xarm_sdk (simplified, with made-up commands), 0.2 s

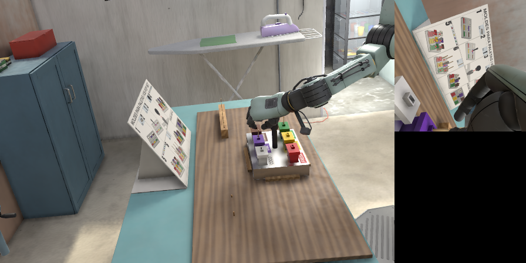R 541 372 157, 35 -57 -74, 93 30 21, 3, tips 19 40 149, 21 73 150, 8 52 90, -14 48 79. Base. Camera 205 1487 724, 41 -80 -44, -91 -40 -12
arm.set_servo_cartesian([541.5, 372.4, 157.1, 164.4, 39.8, 97.8])
arm.set_gripper_position(26)
arm.move_thumb(19.1, 39.9, 148.8)
arm.move_index(21.3, 72.7, 150.1)
arm.move_middle(7.9, 52.2, 89.7)
arm.move_ring(-13.5, 48.4, 79.4)
base.move(0.0, 0.0, 0.0)

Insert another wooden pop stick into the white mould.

arm.set_servo_cartesian([554.2, 366.5, 169.7, 164.9, 38.0, 98.1])
arm.set_gripper_position(76)
arm.move_thumb(19.1, 34.9, 148.8)
arm.move_index(20.3, 77.7, 150.1)
arm.move_middle(7.8, 52.0, 89.5)
arm.move_ring(-13.5, 48.4, 79.5)
base.move(-0.1, 0.0, 0.0)
